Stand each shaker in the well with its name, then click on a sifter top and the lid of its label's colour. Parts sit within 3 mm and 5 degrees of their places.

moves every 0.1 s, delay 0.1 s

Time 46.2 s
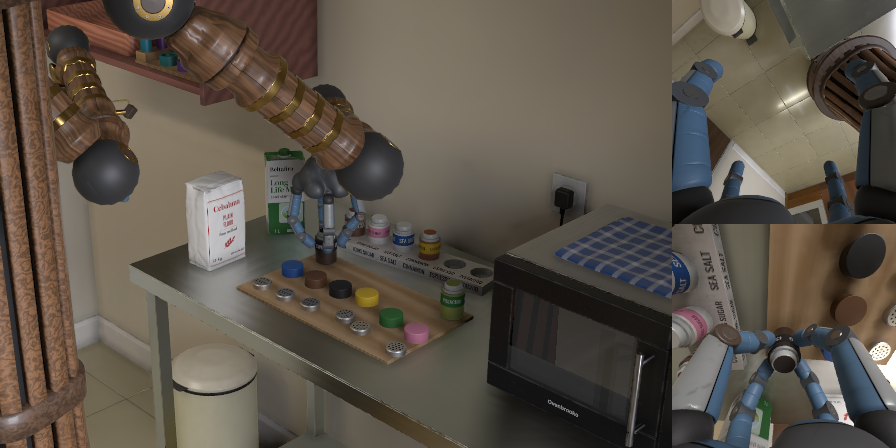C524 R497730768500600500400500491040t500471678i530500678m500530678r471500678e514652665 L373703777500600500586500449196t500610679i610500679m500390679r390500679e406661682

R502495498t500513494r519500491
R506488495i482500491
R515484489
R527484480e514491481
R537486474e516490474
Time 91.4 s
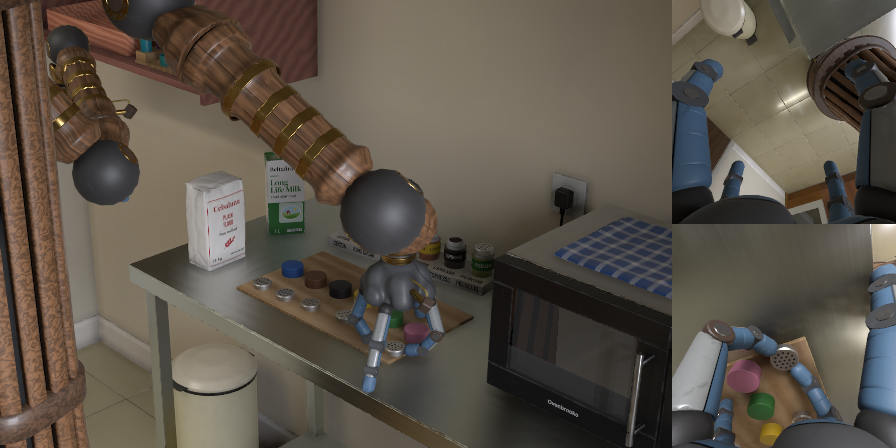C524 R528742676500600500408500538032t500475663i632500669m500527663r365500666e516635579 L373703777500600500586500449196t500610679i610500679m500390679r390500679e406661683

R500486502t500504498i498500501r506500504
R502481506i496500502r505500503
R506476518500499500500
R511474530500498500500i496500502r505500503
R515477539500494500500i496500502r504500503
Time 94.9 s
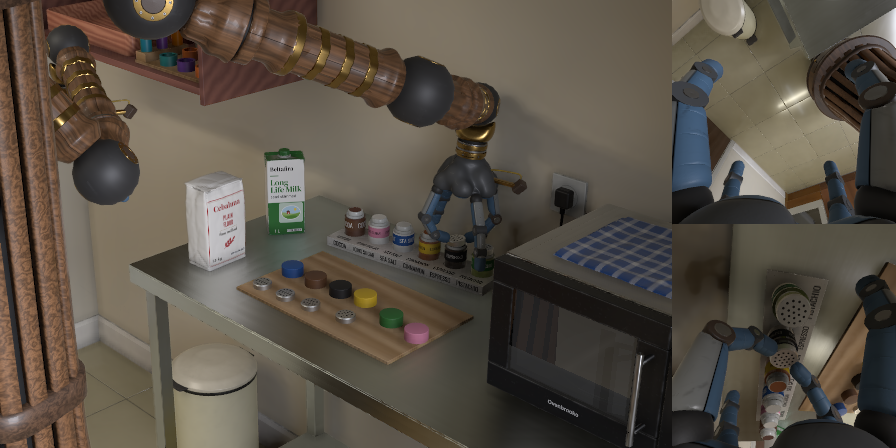C524 R562726758489599495404488474031t500475663i621500674m500525663r379500674e533622669 L373703777500600500586500449196t500610679i610500679m500390679r390500679e406661682

hold
Rm500496498
R499499500t500501500m500499500
Rt500499500m500501500
Rt500498500m500501500
R498499499t500497500m500502500
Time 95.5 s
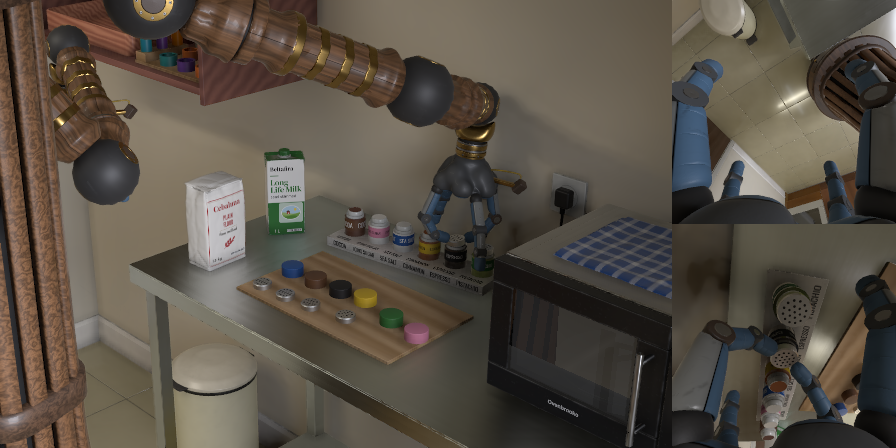C524 R562726758489599495404488474031t500475663i621500674m501526663r379500674e533622669 L373703777500600500586500449196t500610679i610500679m500390679r390500679e406661683

Rt500497500m500503500
Rt500494500i505500498m500506500r496500498
Ri513500492r486500492
Ri519500488r482500488
Ri518500488m499502500r484500489
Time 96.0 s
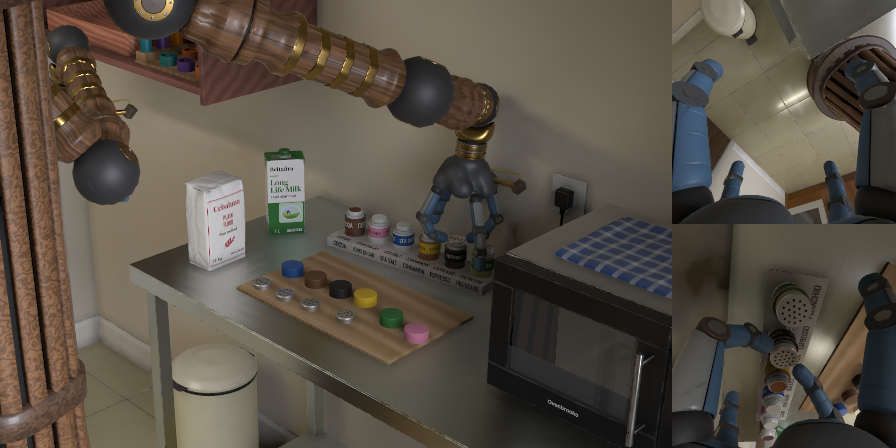C524 R561727758489599495404488474043t500468663i625500672m501531663r374500672e533622669 L373703777500600500586500449196t500610679i610500679m500390679r390500679e406661683

Ri513500491r488500491
Ri507500494r492500494
hold
Ri502500498r498500498
Ri505500496
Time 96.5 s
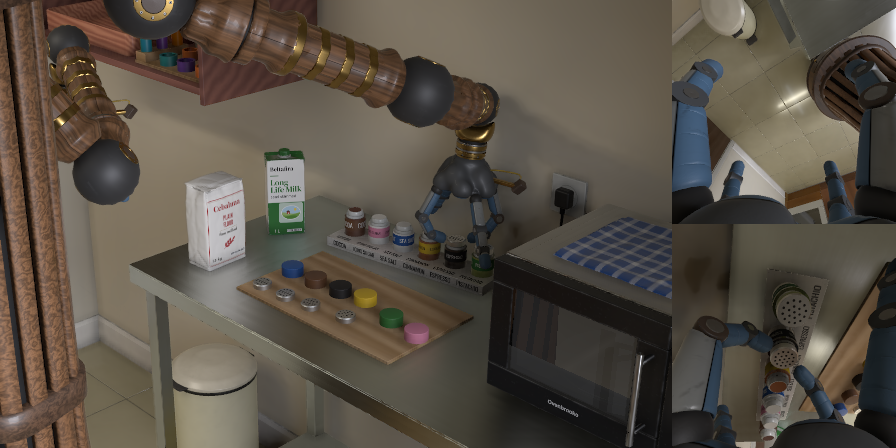C524 R561727758489599495404488474046t500467663i643500661m500533663r355500659e533622669 L373703777500600500586500449196t500610679i610500679m500390679r390500679e406661683

Ri505500496
Rr498500498
Rr497500497
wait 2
Rr496500496
hold
R498498499
hold
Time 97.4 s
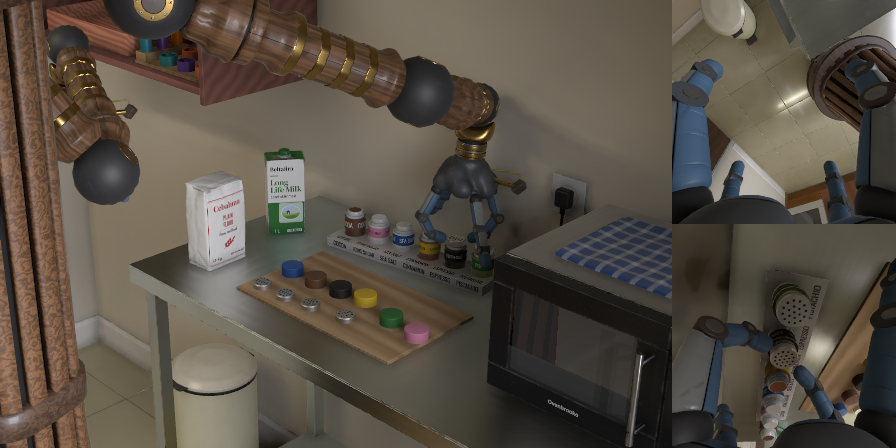C524 R561727758489599495404488474046t500467663i645500659m500533663r357500660e533622669 L373703777500600500586500449196t500610679i610500679m500390679r390500679e406661683

hold
hold
R496490497
R492483494499501500500
R483481485499503500500e509494479
R474484476500506500500e511496466
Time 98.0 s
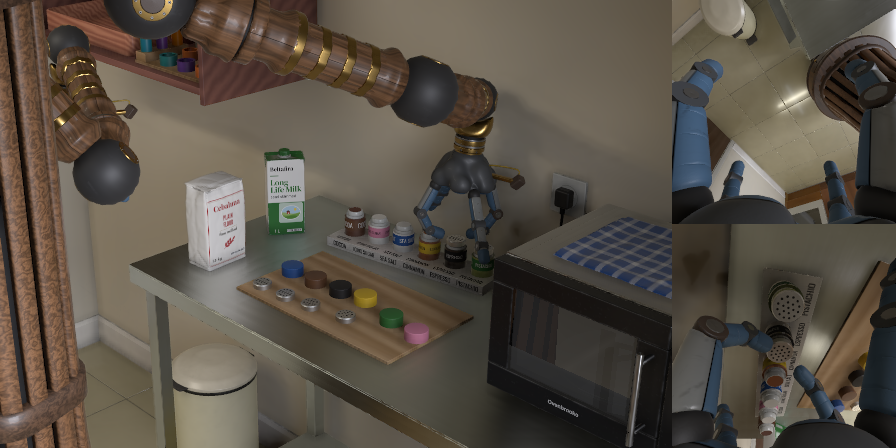C524 R560723756489599494404488474046t500467663i645500659m500533663r357500660e534621666 L373703777500600500586500449196t500610679i610500679m500390679r390500679e406661683

R473489474500511499500e508501465
R474495477500515499500e503506470
R476499480499517499500e500509475
R478501482499517499500e499509479
R480501483499517500500e498509480
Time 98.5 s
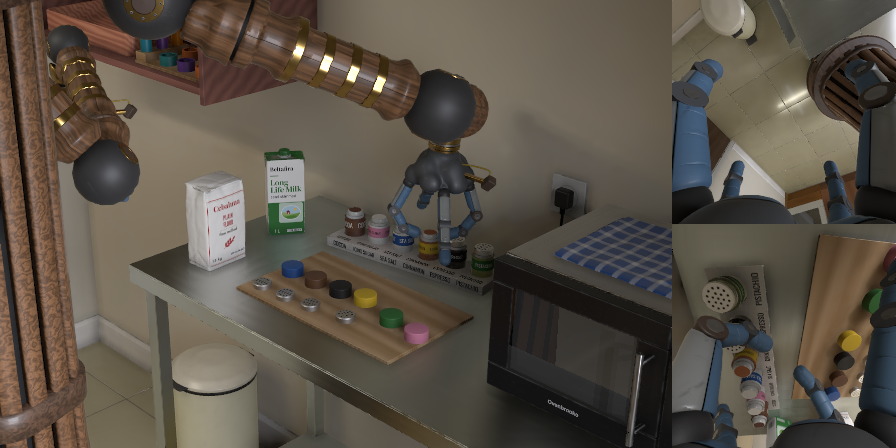C524 R547718744491600496400491497046t500467663i645500659m500533663r357500660e539622646 L373703777500600500586500449196t500610679i610500679m500390679r390500679e406661683

R482501483499517500500e497509482
R482501484499517499500
R482501485499517498500
R483501485500517498500
R483502486500517499500
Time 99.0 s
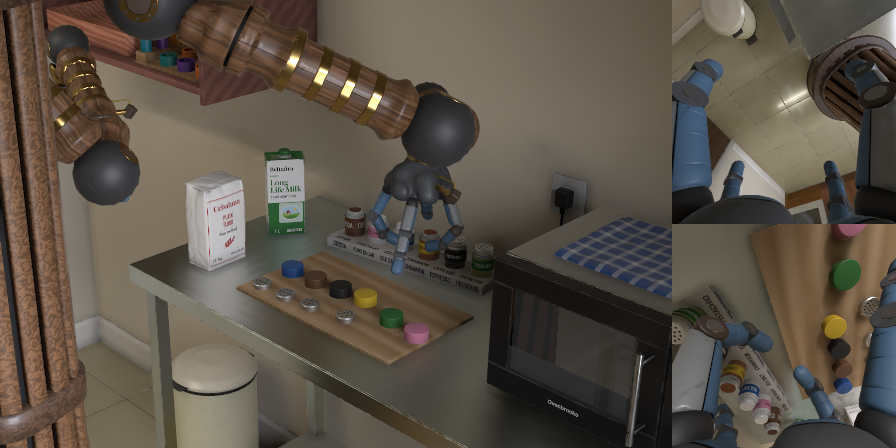C524 R537720735493600498405494530046t500467663i645500659m500533663r357500660e537627634 L373703777500600500586500449196t500610679i610500679m500390679r390500679e406662683

R483502486499516499500
R483501485499516499500
R483501485499517499500e493509485
R483501485499517499500e493509486
R482502485499517498500e491512486
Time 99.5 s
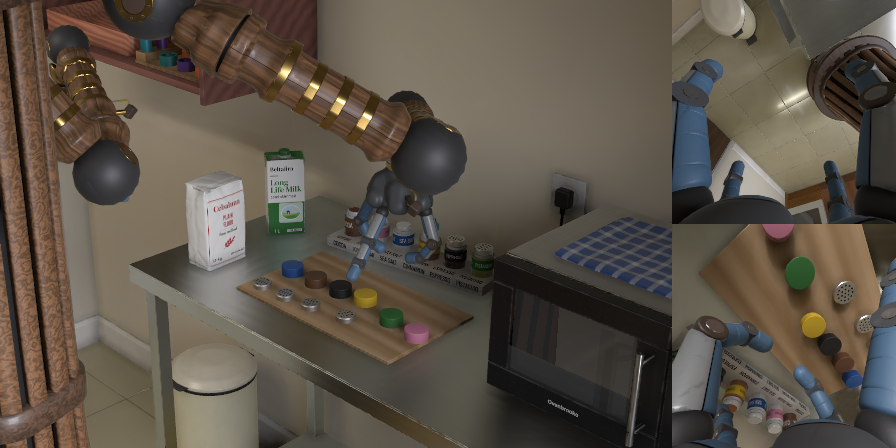C524 R529721727495600500420496560046t500467663i645500659m500533663r357500660e533633624 L373703777500600500586500449196t500610679i610500679m500390679r390500679e406661683

R481503484499517498500e490513485
R481503483500517499500
R479504482499516499500
R477505480499516498500
R475508479499516498500
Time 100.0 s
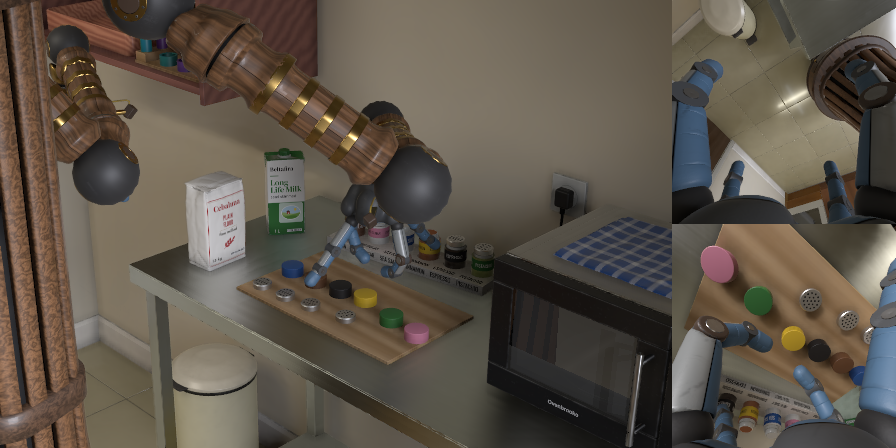C524 R519723718498600500444499583046t500467663i645500659m500533663r357500660e527641614 L373703777500600500586500449196t500610679i610500679m500390679r390500679e406661683

R474515477499511499500
R474520477500506500500
R482520485
R492516493
R497509498
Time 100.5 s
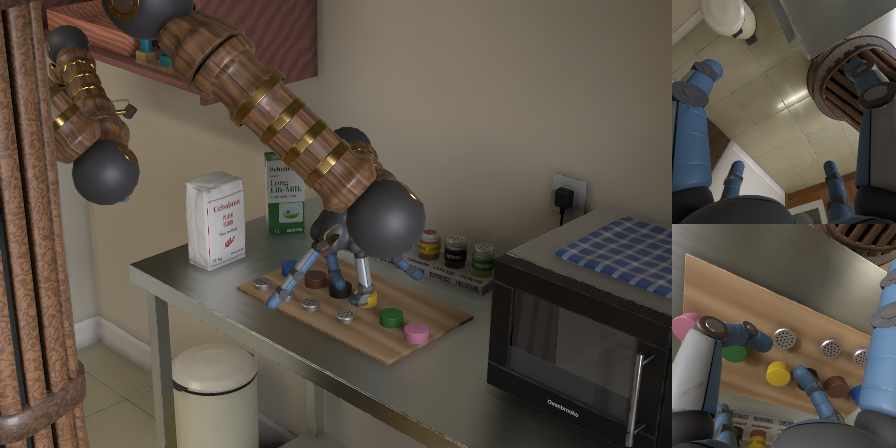C524 R507732707500600501460500592046t500467663i645500659m500533663r357500660e518648604 L373703777500600500586500449196t500610679i610500679m500390679r390500679e406661683

hold
hold
R499498499
hold
hold
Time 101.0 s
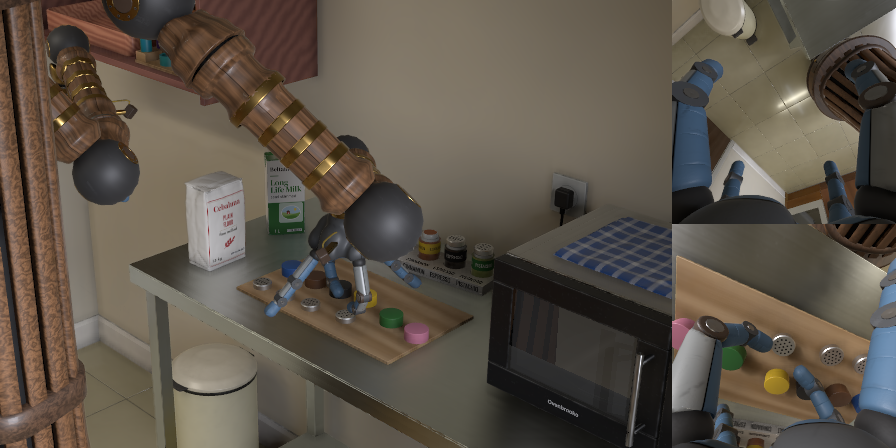C524 R506734706500600500460500592046t500467663i645500659m500533663r357500660e517649604 L373703777500600500586500449196t500610679i610500679m500390679r390500679e406661683

R499508500
R499516500
R499516500
R499512499
R498507499
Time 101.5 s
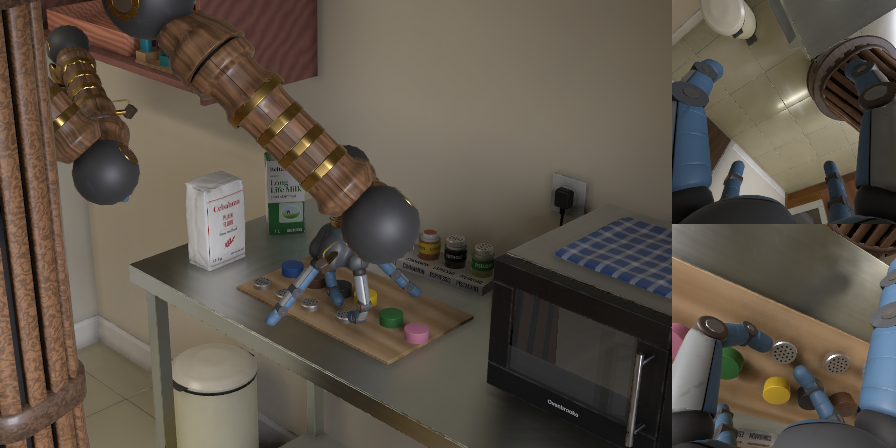C524 R506740706500600500460500592046t500467663i645500659m500533663r357500660e516650604 L373703777500600500586500449196t500610679i610500679m500390679r390500679e406661683

R499503499
hold
hold
R499499500
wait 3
R499499500t500504500i501500499m500495500r497500497
R499500500t500510500m500489500
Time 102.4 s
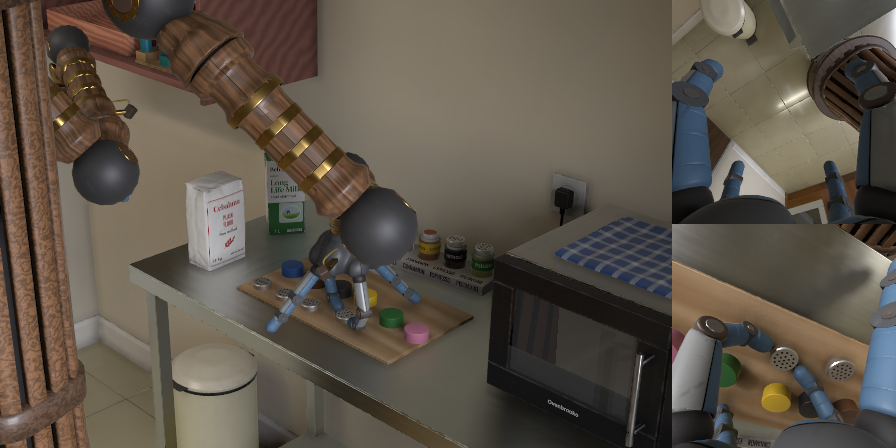C524 R506742706500600500460500592046t500467663i645500659m500533663r357500660e515651604 L373703777500600500586500449196t500610679i610500679m500390679r390500679e406661683

Rt500510500m500489500
Rt500506500m500495500r497500497
Rt500501498m500498498
Rt500503496i499500501m500495495r501500500
Ri494500505r504500503
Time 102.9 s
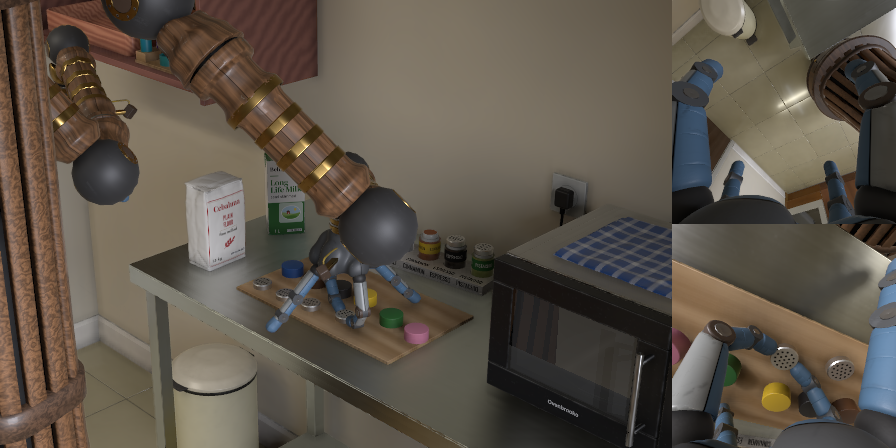C524 R506742706500600500460500592033t500474664i644500660m500527664r358500661e515651604 L373703777500600500586500449196t500610679i610500679m500390679r390500679e406661683

Rt500504498i492500506m501494497r505500504
Ri492500506r505500504
Ri493500505r504500503
R499499500i492500505m500494497r504500503
R499495500i492500505
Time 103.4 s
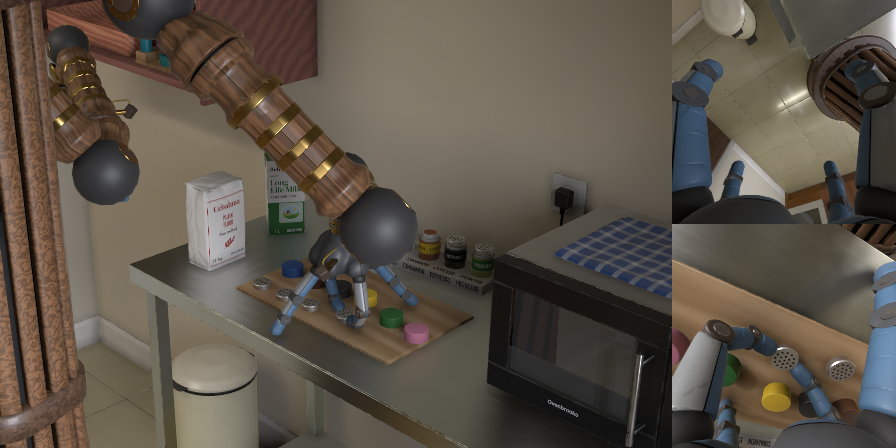C524 R506742706500600500460500592033t500474663i636500666m500526663r363500666e515651604 L373703777500600500586500449196t500610679i610500679m500390679r390500679e406661683

R499491500i493500504r503500502
R500486502i493500504
R502481505
R509476515499501500500i495500503
R517473526500503500500
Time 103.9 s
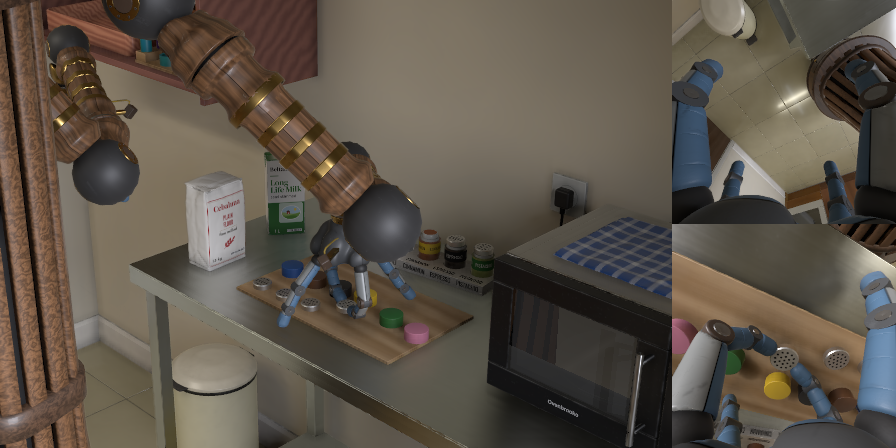C524 R507737707500600500460500592033t500474663i625500672m500526663r371500671e517649605 L373703777500600500586500449196t500610679i610500679m500390679r390500679e406661683

R522475534500507500500
R526479537500512500500
R527483539500515500500
R526485539500516499500
R526486538500517499500e507495538
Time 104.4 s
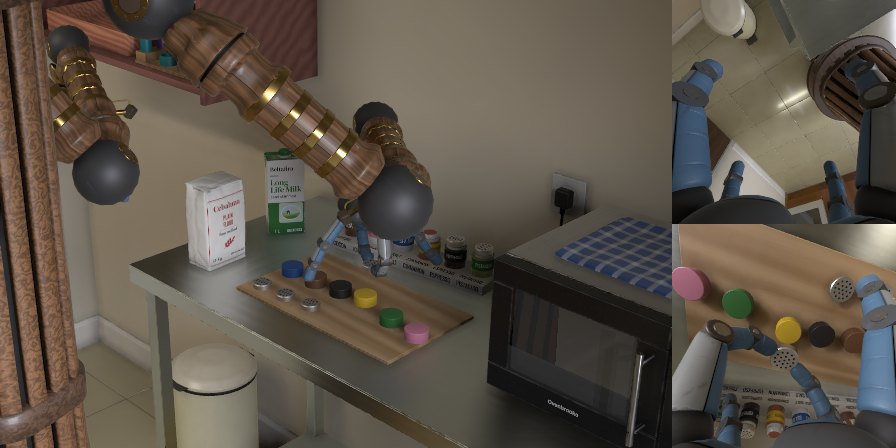C524 R520724726499600499477501597033t500474663i621500675m500526663r372500672e522648622 L373704777500600500586500449196t500610679i610500679m500390679r390500679e406661683

R526487537501517499500e507493537
R527487537501517498500e506491538
R527488538501517498500e505490540
R528489540501516499500e505487542
R528492540501514499500e504485544
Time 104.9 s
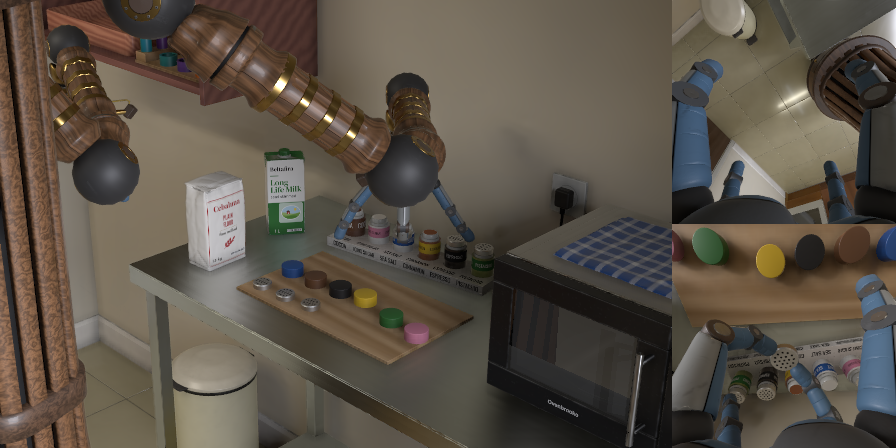C524 R535717748499600499509501600033t500474663i621500675m500526663r372500672e526644644 L373703777500600500586500449196t500610679i610500679m500390679r390500679e406661683

R527498538501510498500e501485543
R523506534501505498500e498487540
R515511521
R507513509
R503508501
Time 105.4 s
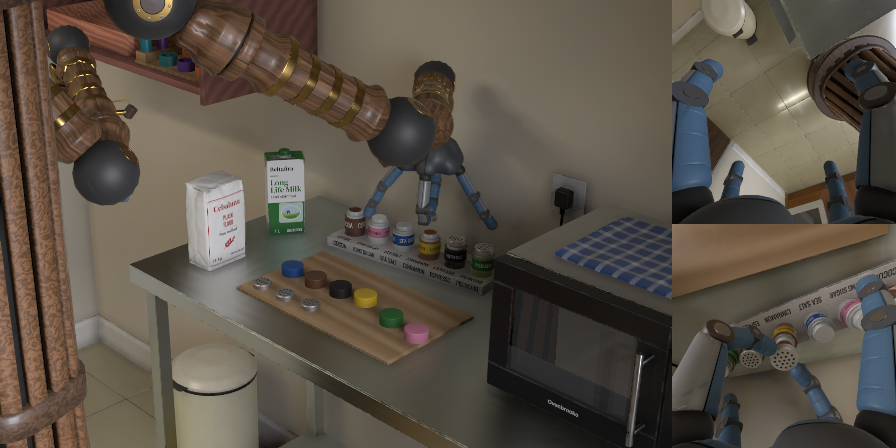C524 R548719767499600498525502597033t500474663i621500675m500526663r372500672e526637666 L373704777500600500586500449196t500610679i610500679m500390679r390500679e406661683

R500502499
hold
hold
hold
hold
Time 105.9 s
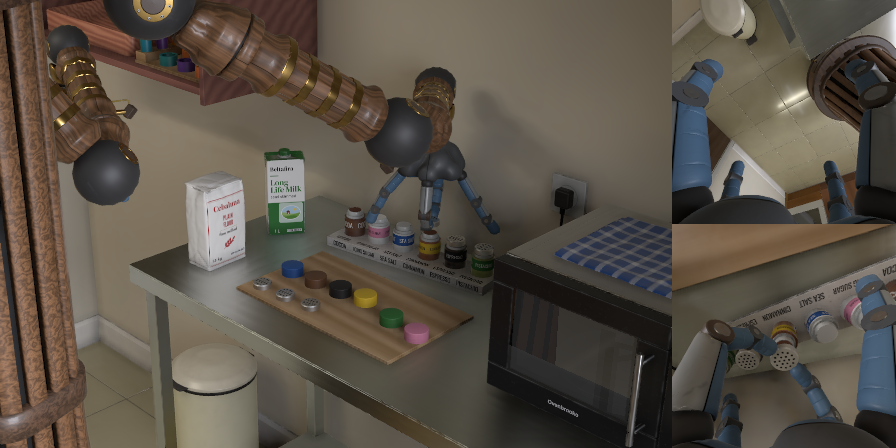C524 R549721767500600499525501597033t500474663i621500675m500526663r372500672e525638667 L373703777500600500586500449196t500610679i610500679m500390679r390500679e406661683

R499504499
R498510498500500501500
R498511499
R499507500
R499505499
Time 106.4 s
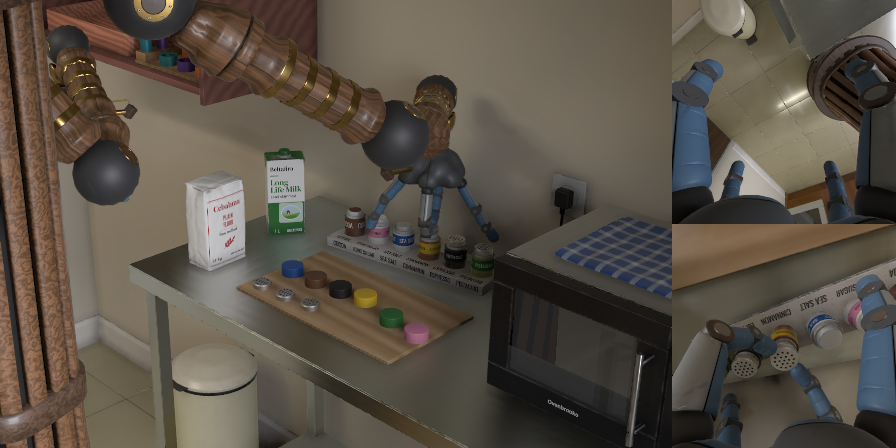C524 R549726767499600499525501597033t500474663i621500675m500526663r372500672e524639667 L373703777500600500586500449196t500610679i610500679m500390679r390500679e406661683

R498504499
hold
hold
hold
Rt500502499m500497499r498500499
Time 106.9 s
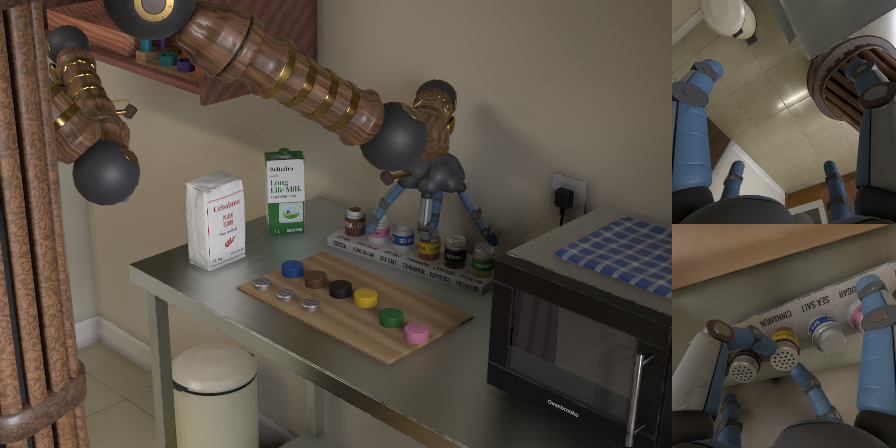C524 R549727767499600499525501597033t500474663i621500675m500526663r372500672e523640667 L373703777500600500586500449196t500610679i610500679m500390679r390500679e406661683

R499498500t500500499m500499500r499500500
Rt500499500m500501500
R499498499t500498500m500502500
Rt500498500m500502499
Rt500497500m500503500
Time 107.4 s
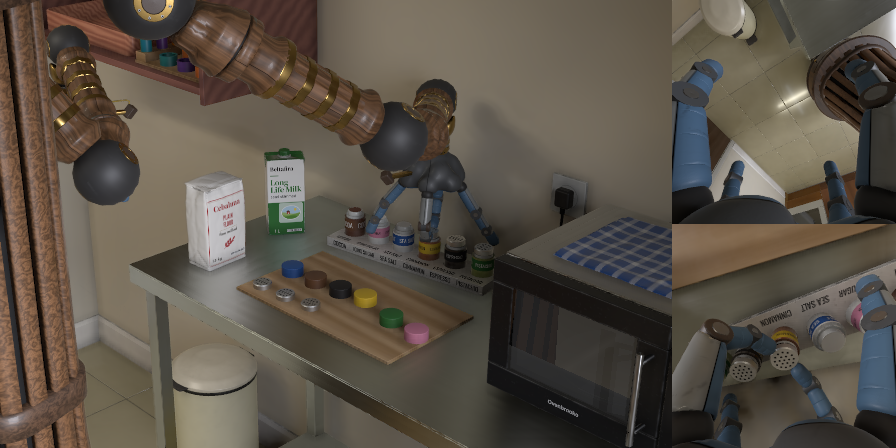C524 R549727767499600499525501597036t500472663i621500675m500528663r372500672e523640667 L373703777500600500586500449196t500610679i610500679m500390679r390500679e406661683

Rt500495500i510500494m500505500r492500495
Ri516500490m500504500
Ri516500489r487500490
Ri515500489r489500492
R498498500i511500492r490500492
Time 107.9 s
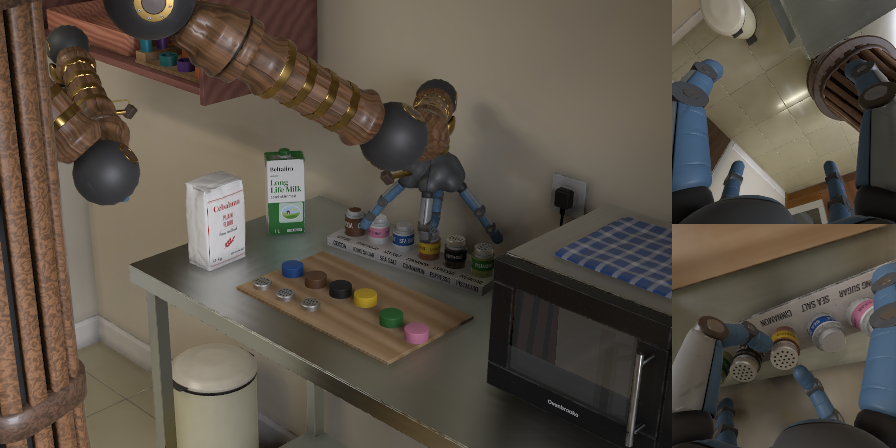C524 R549727767499600499525501597046t500467663i636500665m500533663r362500665e523640667 L373703777500600500586500449196t500610679i610500679m500390679r390500679e406661683

Rr494500495
Ri503500497
R498498499i501500499
Ri503500497r499500499
hold
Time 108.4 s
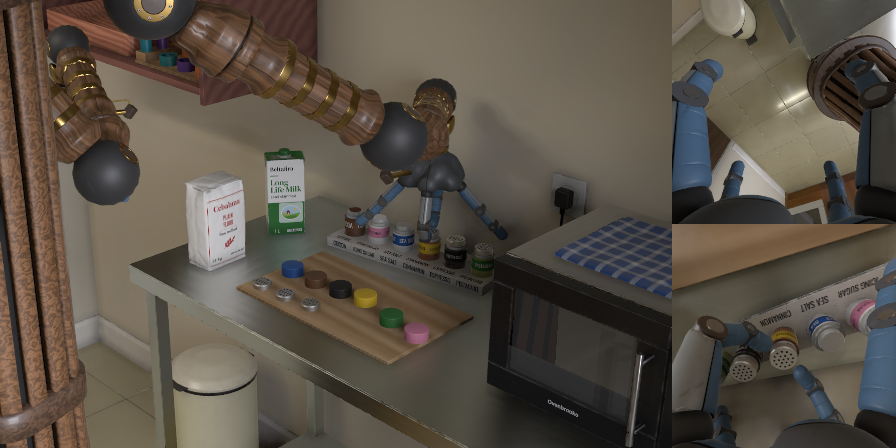C524 R549727767499600499525501597046t500467663i643500661m500533663r355500658e523640667 L373703777500600500586500449196t500610679i610500679m500390679r390500679e406661683

R499497499
R497491498
R492485494r498500498
R481484485e504503482
R470487476e502509473
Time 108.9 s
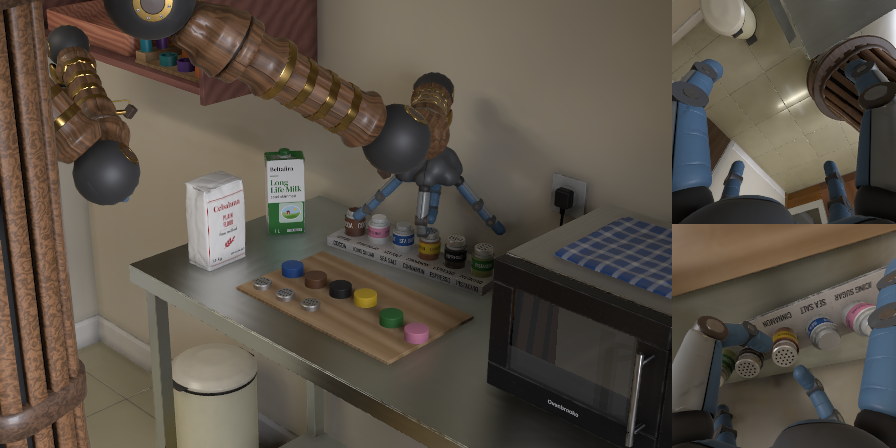C524 R547723765499600500525500597046t500467663i643500660m500533663r356500659e524640665 L373704777500600500586500449196t500610679i610500679m500390679r390500679e406661683

R464494471500499500500e497515469
R461502469500498501500e492518469
R460507469499497501500e490519471
R461509469499497500500e488519472
R461510469499497500500e487518472
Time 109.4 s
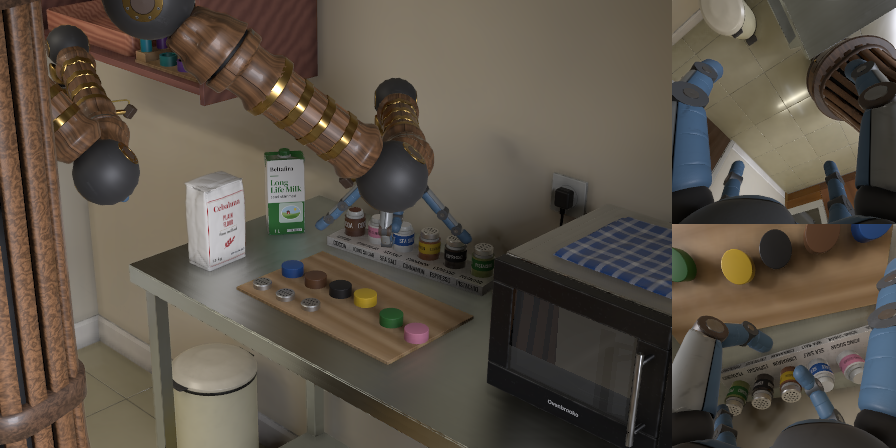C524 R529722750500600500522500597046t500467663i643500660m500533663r356500659e522649646 L373703777500600500586500449196t500610679i610500679m500390679r390500679e406661683

R461509468499497501500e486516472
R461509468499498501500e486515473
R461510469499498500500e486514474
R461511469499497500500e485512474
R461511470e486510475
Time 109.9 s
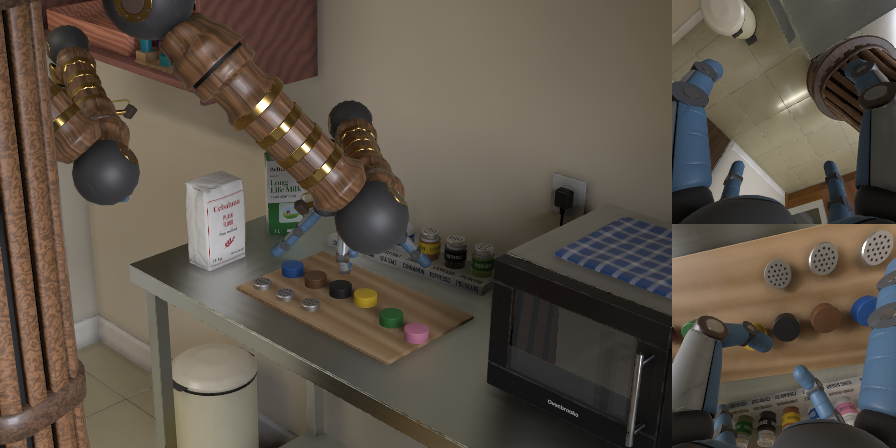C524 R506728731500600501517499599046t500467663i643500660m500533663r356500659e514658629 L373703777500600500586500449196t500610679i610500679m500390679r390500679e406661683

R464510472499498501500
R469511475
R478510482
R486508489
R493504495
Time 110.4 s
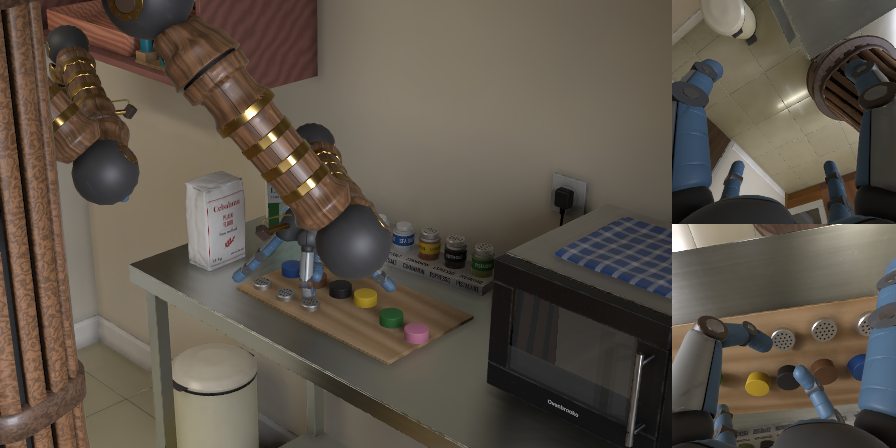C524 R491734719500600500515500599046t500467663i643500660m500533663r356500659e507662616 L373703777500600500586500449196t500610679i610500679m500390679r390500679e406661683

R498501499500500500500
hold
hold
R499507499
R499515499
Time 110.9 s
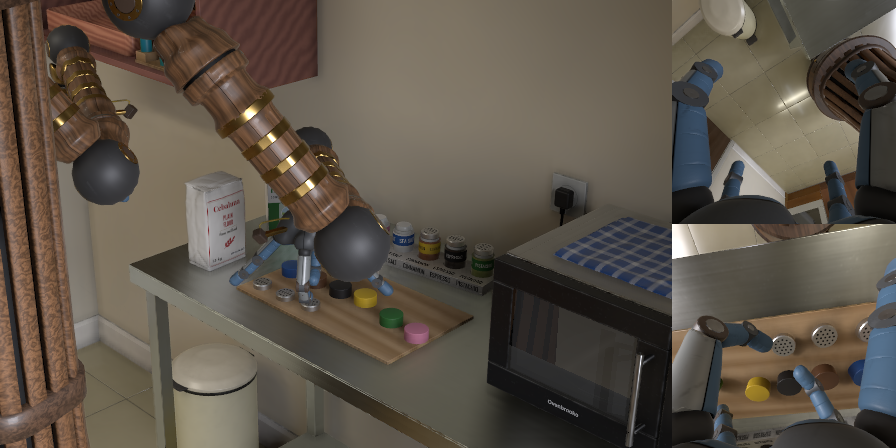C524 R490735718500600500515500599046t500467663i643500660m500533663r356500659e507662615 L373703777500600500586500449196t500610679i610500679m500390679r390500679e406661683

R499515499
R499512499
R499507499
R498503500
hold
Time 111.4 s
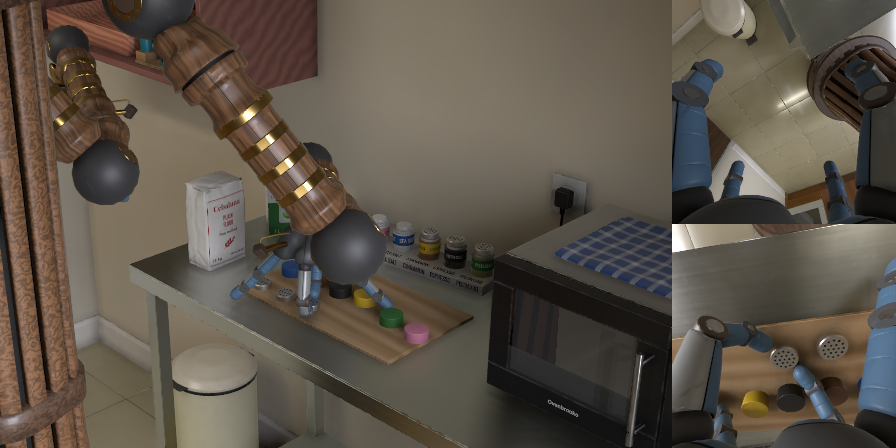C524 R490742718500600500515500599046t500467663i643500660m500533663r356500659e505663615 L373703777500600500586500449196t500610679i610500679m500390679r390500679e406661683

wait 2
R499500500t500504500i503500497m500494500r498500498
R500500500t500510500m500489500
Rt500510500m500489500
R499500499t500506500m500495500
Rt500501498i503500497m500498497r498500498
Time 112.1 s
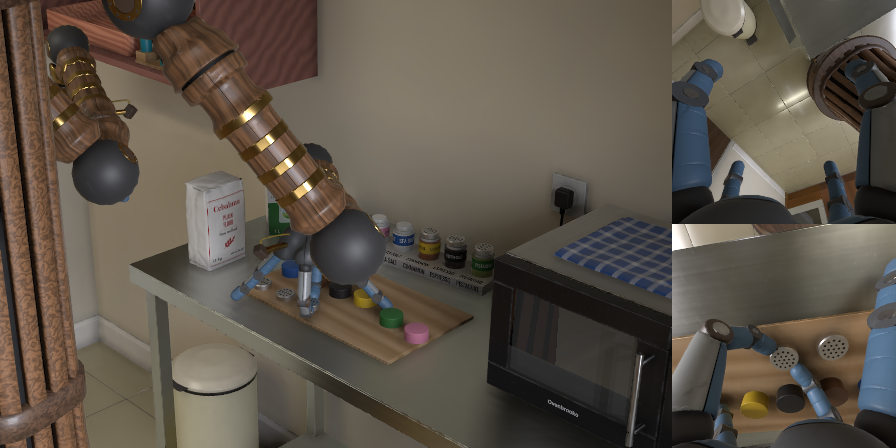C524 R490742718500600500515500599033t500474664i643500661m500526664r357500660e505663615 L373703777500600500586500449196t500610679i610500679m500390679r390500679e406661683

Rt500502496i499500500m500494495r501500501
Ri496500504r505500504
Rt500504498i494500504r507500505
Ri495500503r507500505
Ri494500504r508500506
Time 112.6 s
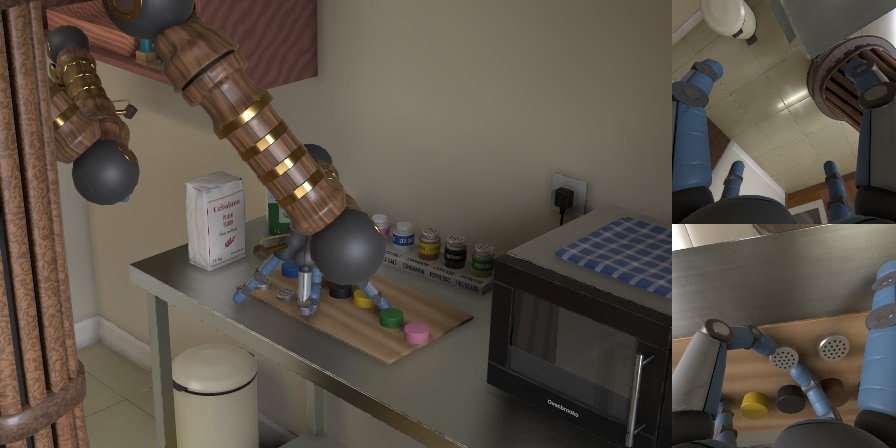C524 R490742718500600500515500599033t500474662i637500665m500526662r361500663e505664615 L373703777500600500586500449196t500610679i610500679m500390679r390500679e406661683

R498499500i492500505r508500506
R498495500i492500505r508500506
R499491500i492500505
R500485500i493500504r505500503
R501480502
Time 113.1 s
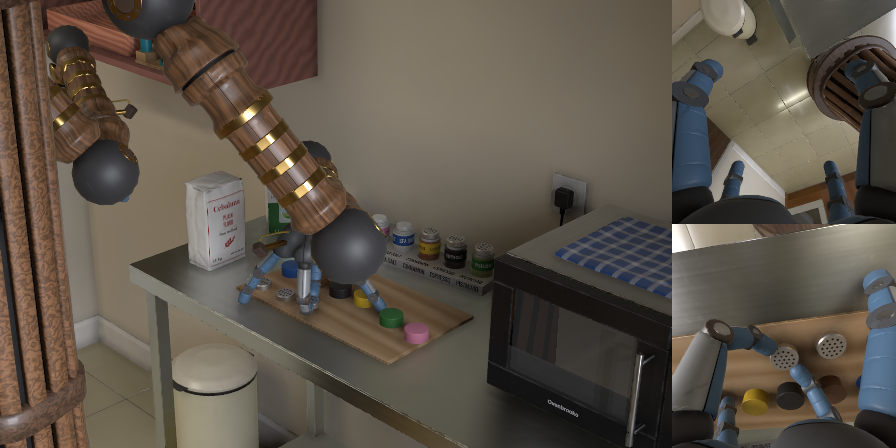C524 R490740718500600500515500599033t500474663i627500671m500526662r369500669e506663615 L373703777500600500586500449196t500610679i610500679m500390679r390500679e406661683

R508474511i496500502r502500501
R515469521r504500502
R522472530
R527479535
R529485537500501499500m501495498r504500502
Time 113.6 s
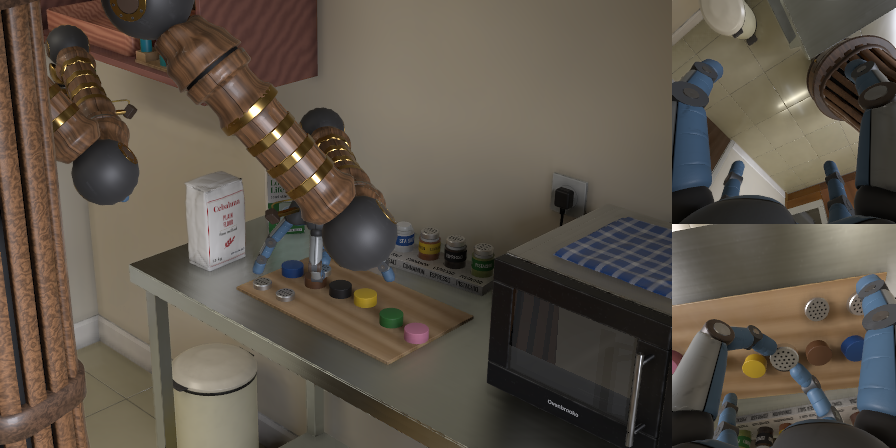C524 R497726726500600500515500599033t500474663i621500675m500526662r374500672e510661623 L373703777500600500586500449196t500610679i610500679m500390679r390500679e406661683

R529488539
R530490539500501499500e515484538
R530491539e515481538
R530492539501501499500e513481537
R531492539e510481537
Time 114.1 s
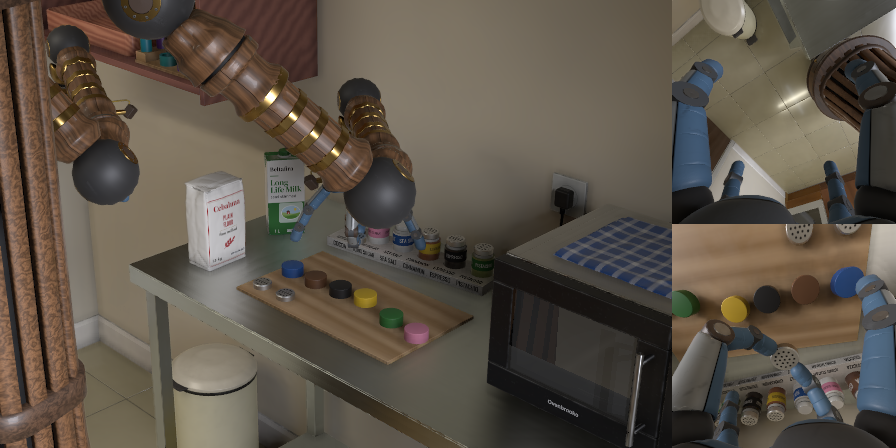C524 R514720748500600498516502599033t500474663i621500675m500527663r378500674e518653645 L373703777500600500586500449196t500610679i610500679m500390679r390500679e406661683

R531492539502501499500e508480538
R531494539m499494497r501500501e506479539
R529498536501501499500e503480539
R526502532e499483537
R519507523e497489527
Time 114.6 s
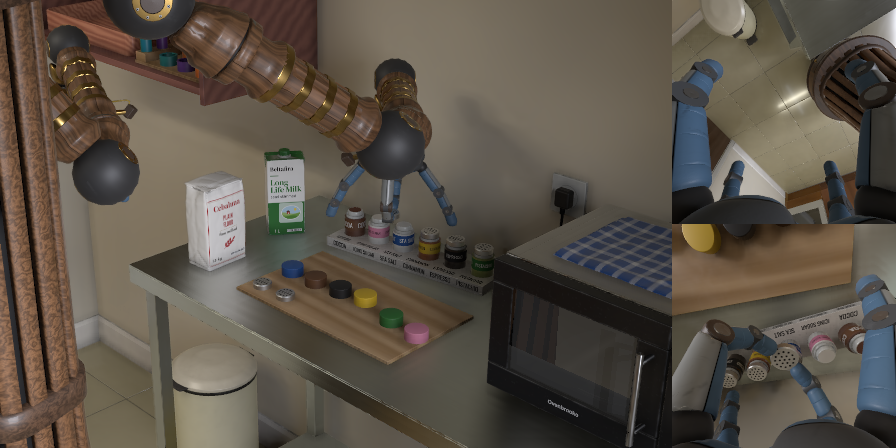C524 R531718770499600499518502598033t500474663i621500675m500526663r378500674e522642667 L373703777500600500586500449196t500610679i610500679m500390679r390500679e406661682

R510509512
R504506503
hold
hold
hold
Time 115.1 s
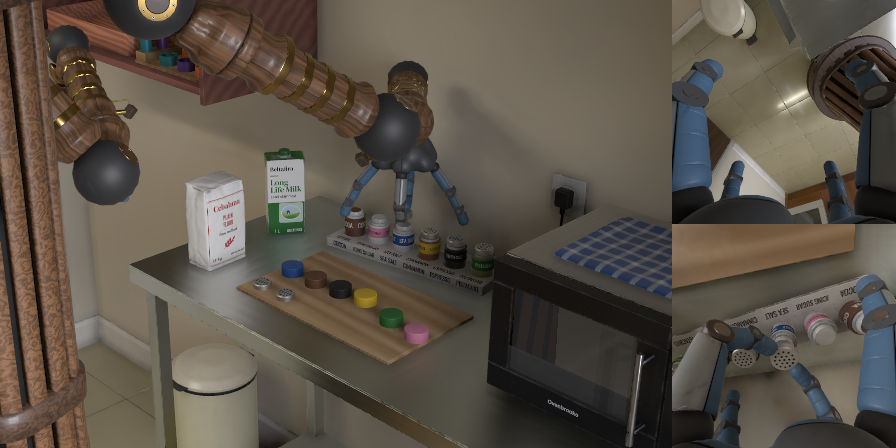C524 R536721777500600499518501598033t500474663i621500675m499526663r379500675e521639675 L373703777500600500586500449196t500610679i610500679m500390679r390500679e406661682

hold
hold
R499505499500500501500
R499510498
R498510499499500501500
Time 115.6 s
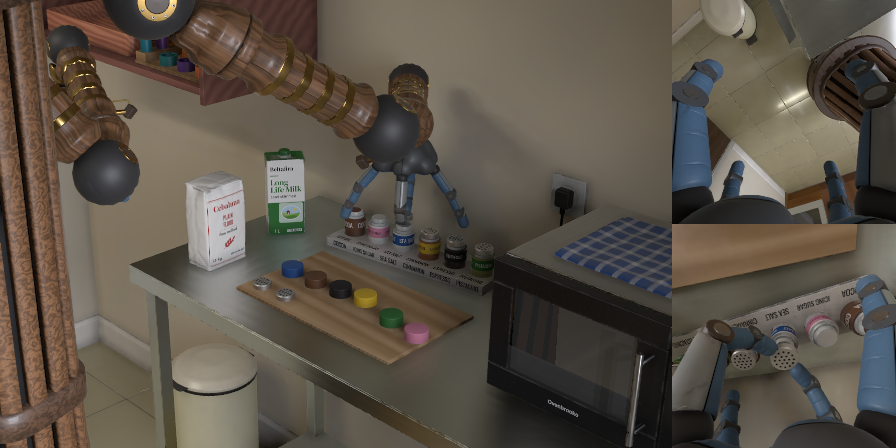C524 R536722777499600500518501598033t500474663i621500675m499526663r379500675e521639675 L373703777500600500586500449196t500610679i610500679m500390679r390500679e406661683

R499507500
R499505500
R498504499
hold
hold
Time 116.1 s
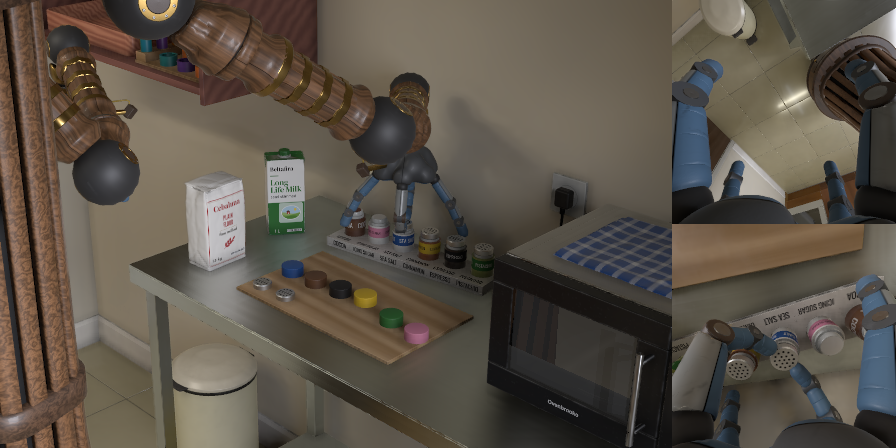C524 R536727777498600499518502598033t500474663i621500675m499526663r379500675e519640676 L373703777500600500586500449196t500610679i610500679m500390679r390500679e406661682

hold
R499498500t500502499m500497499
Rt500499500m500499500
Rm500501500
Rt500498500m500502500
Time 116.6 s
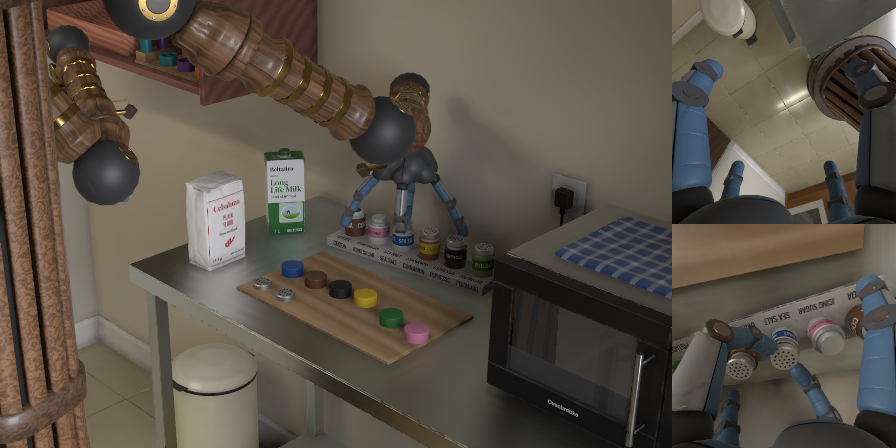C524 R536727777498600499518502598034t500473663i621500675m499527664r379500675e519640676 L373703777500600500586500449196t500610679i610500679m500390679r390500679e406661682

Rt500498499m500503499
Rt500497499m500503499
Rt500495500i510500494m500505500r490500494
Ri516500490m500504500r485500490
Ri518500488r484500490
